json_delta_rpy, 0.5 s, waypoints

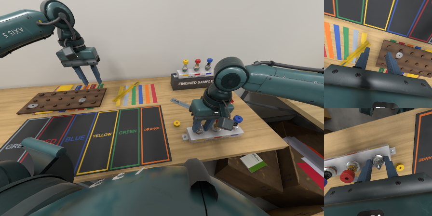R 362 -55 56, -2 6 -100, -40 92 6, 33. L 417 403 145, 0 -1 -100, -42 91 -1, 43. Base. Head 15 45. Camera 108 21 383, 68 18 -71, 26 -97 0

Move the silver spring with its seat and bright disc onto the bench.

{"right": {"position": {"x": 3.4, "y": 1.9, "z": 52.3}, "grip": 0.00}, "left": {"position": {"x": 0.3, "y": 0.2, "z": 0.0}}, "base": {"forward": -0.1, "left": 0.0, "turn_left": 0.0}}
